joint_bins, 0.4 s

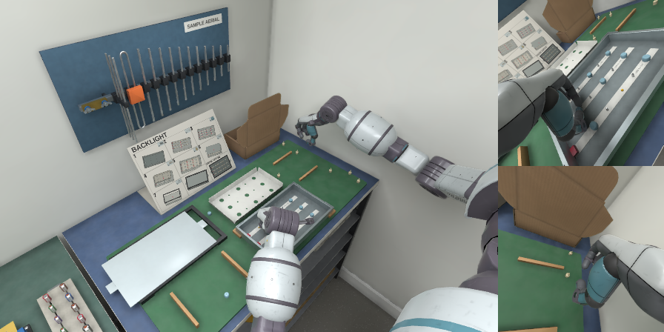R joints 41 46 -15 82 34 -71 25, 771 -560 950, 0 0 -100, 94 -34 0, 16, tips 24 33 133, 26 83 135, 9 54 93. L joints 35 16 -48 111 12 -80 29, 573 -92 865, 0 -1 -100, -90 43 0, 3, tips 22 -41 132, 27 -72 135, 9 -56 79. Torso joints 550. Base. Camera 162 448 1783, 52 -54 -65, -71 -70 1

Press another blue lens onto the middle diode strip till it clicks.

128 128 128 128 128 128 128 35 128 128 128 128 128 128 128 128 128 128 128 128 128 128 128 128 14 128 130 127 128 125 128 128 128 128 128 128 128 128
